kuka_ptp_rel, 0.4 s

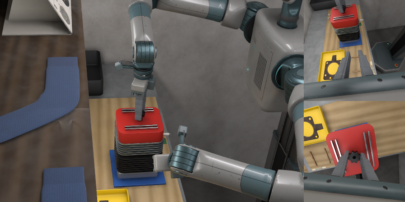R joints 99 17 -102 105 -84 79 109, 542 -3 280, 1 0 -100, -38 -93 0, 34. L joints 77 77 -79 109 -53 68 -68, 502 323 326, 0 -71 -71, -100 0 0, 24. Torso joints 887. Base. Camera 796 1455 1394, -16 -80 -58, -99 15 6

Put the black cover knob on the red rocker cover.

R: PTP_REL {A1 1.19, A2 -0.68, A3 -1.62, A4 -0.58, A5 1.34, A6 -0.88, A7 39.02}
R: GRIP(24.7)
